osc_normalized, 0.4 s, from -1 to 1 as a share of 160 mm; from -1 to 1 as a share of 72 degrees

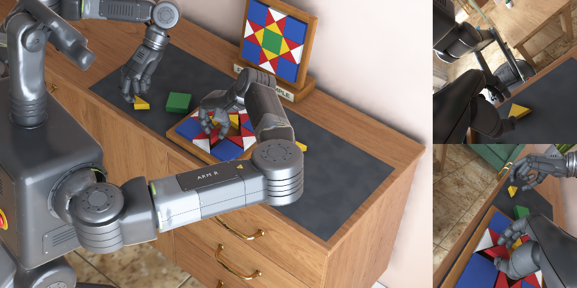R 504 12 56, 0 0 -100, -17 98 0, 18, tips 15 30 124, 23 63 125, 6 63 125, -10 41 58, -22 41 52. L 440 252 52, -1 0 -100, 99 15 -1, 33, tips 15 -23 124, 23 -71 125, 6 -71 125, -10 -40 66, -22 -39 59. Camera -265 -959 1292, 43 54 -72, 78 -63 0

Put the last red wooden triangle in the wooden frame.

[-0.002, -0.002, 0.005, 0.000, 0.001, 0.007, 0.93, 0.000, 0.000, 0.000, 0.000, 0.000, 0.000, 0.000, 0.000, 0.000, 0.000, 0.000, 0.000, 0.000, 0.000, 0.000, 0.003, -0.003, -0.020, 0.000, 0.000, 0.000, 0.31, 0.000, 0.000, 0.000, 0.000, 0.000, 0.000, 0.000, 0.000, 0.000, 0.000, 0.000, 0.000, 0.000, 0.000, 0.000]
